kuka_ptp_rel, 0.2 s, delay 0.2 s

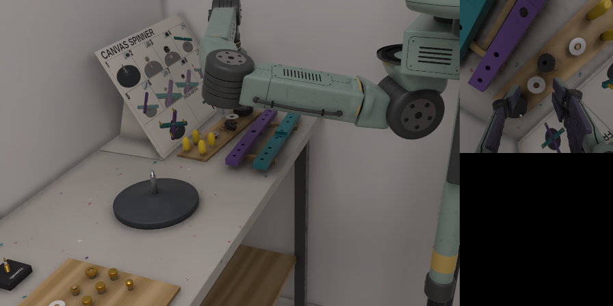R joints -35 101 81 99 78 97 157, 711 -140 66, 0 0 -100, 69 72 0, 54. Torso joints 617. Camera 37 1022 595, 45 -77 -45, -87 -49 -5

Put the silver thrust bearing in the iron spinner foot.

PTP_REL {A1 0.07, A2 -0.56, A3 0.71, A4 0.15, A5 0.67, A6 -0.60, A7 -0.05}
GRIP(45.1)
